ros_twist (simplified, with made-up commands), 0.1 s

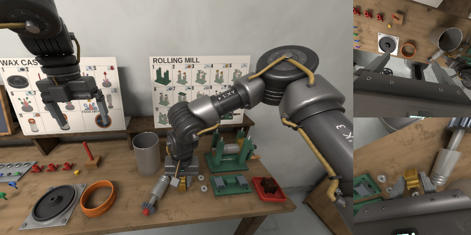R 430 -54 34, 0 -1 -100, 10 99 -1, 42. L 486 227 293, 0 0 -100, 0 -100 0, 110. Base. Camera 140 -9 498, 85 -8 -52, -10 -100 0

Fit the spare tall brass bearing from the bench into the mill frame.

right_twist: {linear: {x: 0.000, y: 0.000, z: 0.000}, angular: {x: 0.00, y: 0.00, z: 0.00}}
right_gripper: {position: 0.006}
left_twist: {linear: {x: 0.000, y: 0.000, z: 0.000}, angular: {x: 0.00, y: 0.00, z: 0.00}}
left_gripper: {position: 0.110}
cmd_vel: {linear: {x: 0.000, y: 0.000}, angular: {z: 0.00}}
